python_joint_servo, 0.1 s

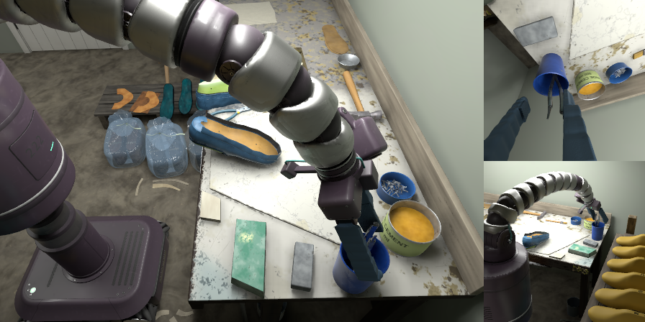R joints 12 28 2 7 -1 13 2, 858 -231 154, 49 -15 -86, 30 95 1, 80. Torso joints 185. Camera 630 -507 681, -2 65 -76, 100 -1 -3
arm.servo_j([0.211, 0.486, 0.039, 0.117, -0.017, 0.227, 0.027])
arm.gripper.move(0.080)
torso.move(0.185)

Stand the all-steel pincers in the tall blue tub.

arm.servo_j([0.206, 0.488, 0.038, 0.114, -0.023, 0.228, 0.037])
